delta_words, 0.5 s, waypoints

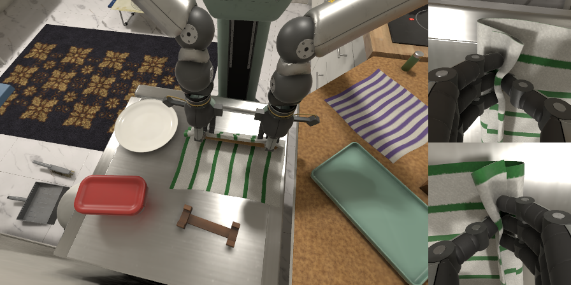R -45 567 349, 1 100 1, 19 -1 98, 0, tips 0 -9 144, 23 6 146, 0 8 147, -23 4 146. L 141 568 318, 0 100 2, -20 2 -98, 1, tips 0 9 144, 23 -6 146, 0 -9 147, -23 -5 146. Camera 1465, -2 88 48, 100 2 0

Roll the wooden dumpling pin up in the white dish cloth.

R left 1 down 2 near 3 tipnear 3 tipleft 1t500502500i500500500m500496498r500499500 L down 2 near 2 tipnear 3 tipleft 1 close 1t500498499i500500500m500505499r500501500
